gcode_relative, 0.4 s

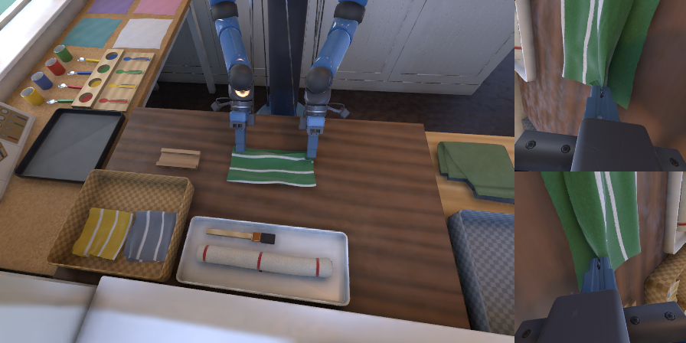R 523 -117 848, 67 0 -74, 74 -2 67, 2. L 529 116 848, 66 0 -75, -75 2 -66, 2. Base. Camera 987 36 1540, -48 -11 -87, -11 99 -6

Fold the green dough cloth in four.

T1 G91 G1 X-9.4 Y-0.3 Z1.6 A0.2 B0.7 C0.1 S17.4
T2 G91 G1 X-9.9 Y-0.2 Z2.0 A0.2 B-0.2 C0.0 S20.0
